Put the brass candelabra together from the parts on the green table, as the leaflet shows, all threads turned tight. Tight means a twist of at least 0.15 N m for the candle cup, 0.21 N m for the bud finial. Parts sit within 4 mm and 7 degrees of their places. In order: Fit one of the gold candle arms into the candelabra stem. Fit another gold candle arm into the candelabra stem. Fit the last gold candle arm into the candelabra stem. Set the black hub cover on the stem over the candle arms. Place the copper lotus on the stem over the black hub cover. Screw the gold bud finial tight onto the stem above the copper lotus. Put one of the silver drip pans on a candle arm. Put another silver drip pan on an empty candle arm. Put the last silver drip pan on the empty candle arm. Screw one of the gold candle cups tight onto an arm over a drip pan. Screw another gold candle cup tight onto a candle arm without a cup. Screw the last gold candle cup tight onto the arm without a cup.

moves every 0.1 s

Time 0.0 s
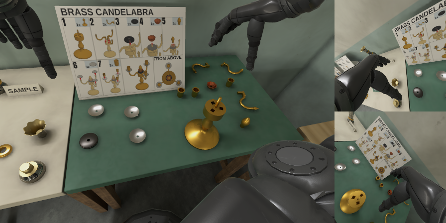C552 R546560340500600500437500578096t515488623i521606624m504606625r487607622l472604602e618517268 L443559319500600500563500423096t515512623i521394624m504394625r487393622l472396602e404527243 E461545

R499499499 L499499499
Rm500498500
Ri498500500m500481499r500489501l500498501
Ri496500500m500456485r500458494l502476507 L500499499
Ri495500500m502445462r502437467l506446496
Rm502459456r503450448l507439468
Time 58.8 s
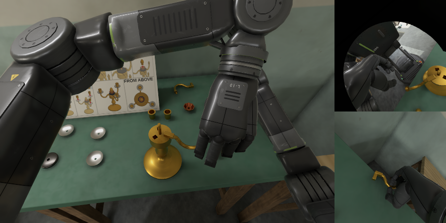C547 R581627357500600500594500533000t518535606i519553608m507545562r490542556l478541551e579604277 L517574290500600500534500594024t515473625i524434626m506434625r490460566l479461559e455539309 E509538

hold
R499497498
R496492496i504482484
R494487494
R491483494
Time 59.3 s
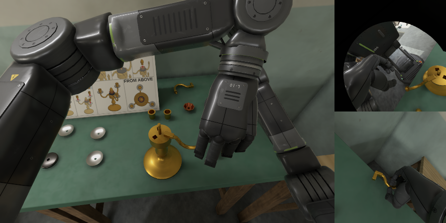C547 R580625356500600500594500533000t518535606i519553608m507545562r490542556l478541551e579604277 L517574290500600500534500594024t515473625i524434626m506434625r490460566l479461559e455539309 E509538

R490481493e493499503
R488478495501499500500e475507503
R488478493e446517502
R485471487e431517502
R481463480501499500500e429509501
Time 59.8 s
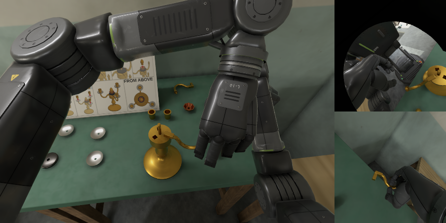C547 R574613352499600501594501534000t518535606i519553608m507545562r490542556l478541551e563608278 L517574290500600500534500594024t515473625i524434626m506434625r490460566l479461559e455539309 E509538

R480459479506495500500e451505498
R482463481511490501500
R488472484517484502500e505517486
R491478488522479503500e527523479
R494484489525476504500e542527472 L503497502500497500500
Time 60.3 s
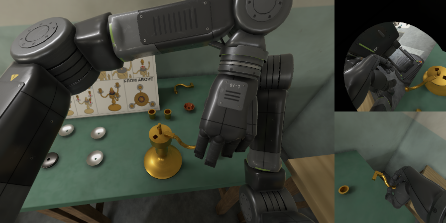C547 R567599345494597521586494551000t518535606i519553608m507545562r490542556l478541551e555615273 L517574290500600500534500594024t515473625i524434626m506434625r490460566l479461559e455539310 E509538

R494485490526475505500e549526466 L506493504500492501500
R494486490526474505500e553523460 L511487509500484501500
R493486490527474505500e550520455 L517482514499477501500
R493487490527474506500e537521451 L522477519499471502500
R494487491527473506500 L525474522499466502500
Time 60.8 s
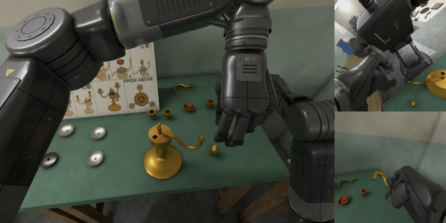C547 R563592342471579553559471575000t518535606i519553608m507545562r490542556l478541551e577626254 L524568295498600498506502600024t515473625i524434626m506434625r490460566l479461559e457536309 E509538

R495486492527473506500 L526472524499463502500
R495486492527474506500e513507471 L527471524499462502500e508483493
R494487492527474506500e527504457 L527471524499463502500e509482492
R495488493528475506500 L527472524499463502500e509482491
R497488493525478506500 L523477521499468502500
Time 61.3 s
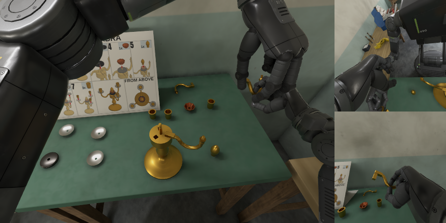C547 R559586339441552561531444577000t518535606i519553608m507545562r490542556l478541551e587630235 L537554307496600494446503584024t515473625i524434626m506434625r490460566l479461559e461528305 E509538

R500496499501500501500 L496503494501506500500
hold
hold
hold
Rt501513495i504482483
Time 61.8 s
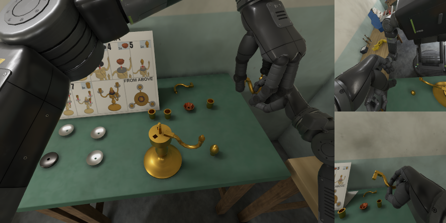C547 R559585340440551562531444577000t518535606i519553608m507545562r490542556l478541551e587630236 L536555306496600495450502587024t515473625i524434626m506434625r490460566l479461559e461529306 E509538

B500501500
B503508493
R499499499 L499499499 B507522479
B512537464
B516548452
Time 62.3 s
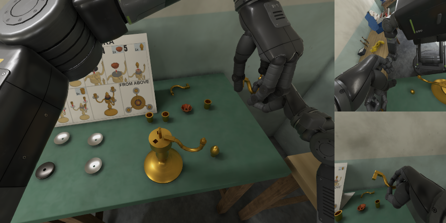C547 R558585340440551562531444577000t518535606i519553608m507545562r490542556l478541551e586630237 L535555307495600495451502587024t515473625i524434626m506434625r490460566l479461559e459529305 E509538

B519555446
B519555446
B517550450
B514541458
L502499497500500500500 B509528472
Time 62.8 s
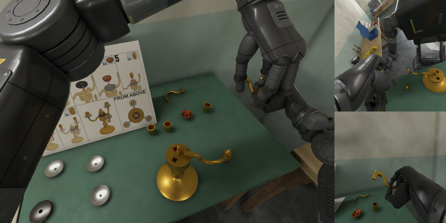C547 R559585339441552562531444577000t518535606i519553608m507545562r490542556l478541551e589630235 L536555306496600495451503587024t515473625i524434626m506434625r490460566l479461559e462529304 E509538

B504513487
hold
hold
hold
hold
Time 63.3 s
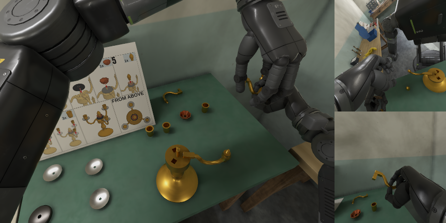C547 R559585340440551562532444577000t518535606i519553608m507545562r490542556l478541551e586630236 L536555306496600495451502587024t515473625i524434626m506434625r490460566l479461559e460529306 E509538

hold
hold
hold
hold
hold
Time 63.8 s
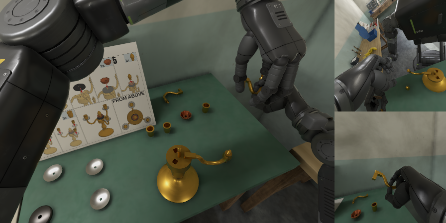C547 R559585340440551562531444577000t518535606i519553608m507545562r490542556l478541551e586630236 L536555306496600495451503587024t515473625i524434626m506434625r490460566l479461559e460529306 E509538

hold
R495498497502498500500 L496497498500497500500
R490497494504495501500 L493494497500493500500
R482495489508490503500 L488490496499486500500
R475493484512485504500 L483486495499480501500
R467492480516480505500 L478483493499473501500
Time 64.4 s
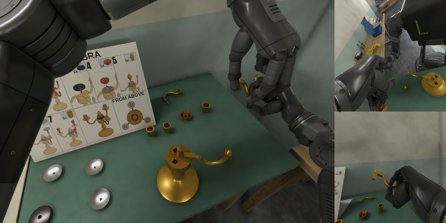C547 R552584336432544559524438574000t518535606i519553608m507545562r490542556l478541551e588630231 L532553305496600493437503578024t515473625i524434626m506434625r490460566l479461559e452527306 E509538

R462491477519476506500e512497486 L476483492499469501500
R460492476520475507500t502512496i505482482e497503494 L475489492499466501500e447492495
R459491477520475508500e476510504 L475497492498467502500e449494492
R458491477520475507500e461514513 L475506492498467502500e449493488
R457488476521474507500e455513520 L475513492498467501500e450490483
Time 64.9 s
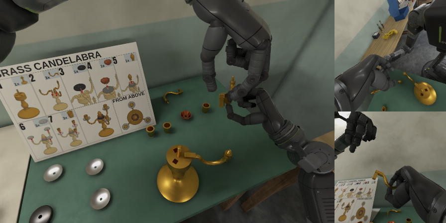C547 R533580324409519536505418557000t518534606i519553608m507545562r490542556l478541551e584633230 L521550301498599490406501534024t515473625i524434626m506434625r490460566l479461559e427523303 E509538

R456488475522474507500e466506523 L477516492499469501500
R456487476522474507500e482498526 L480515493499473501500
R462489479519477506500e494493526 L486511495499481501500
R469491483516480506500e498492525 L492507496499488501500
R478494487511486504500e497494519 L496503498500494500500
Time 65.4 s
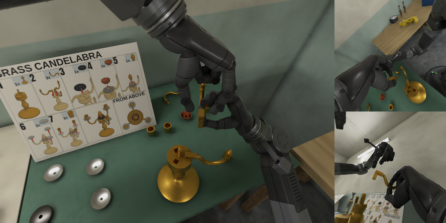C547 R515575314400503504498404530000t518534607i519553608m507545562r490542556l478541551e575632242 L513556299501599488400501496024t515473625i524434626m506434625r490460566l479461559e412519295 E509538

R485496491507491502500e495497513
R492497494504495501500e495499507 L500499499500499500500
hold
hold
hold
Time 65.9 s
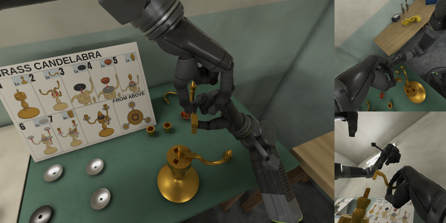C547 R509573310400500492499402520000t518534607i519553608m507545562r490542556l478541551e573632245 L513556299502599488400500492024t515473625i524434626m506434625r490460566l479461559e412518294 E509538

hold
hold
hold
R501499499 L501499499
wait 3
L498501501498504501500
L497502502496508501500
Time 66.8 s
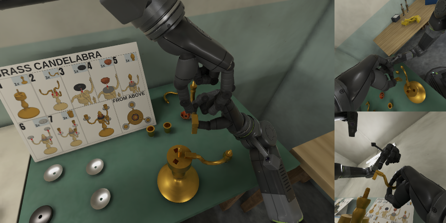C547 R510573310400500492498402520000t518534607i519553608m507545562r490542556l478541551e573632245 L513557299501599487400500493024t515473625i524434626m506434625r490460566l479461559e412519295 E509538

L496503504494510501500
L496503504494509500500
R500499499 L497506501496506500500
L498508498
L499511496
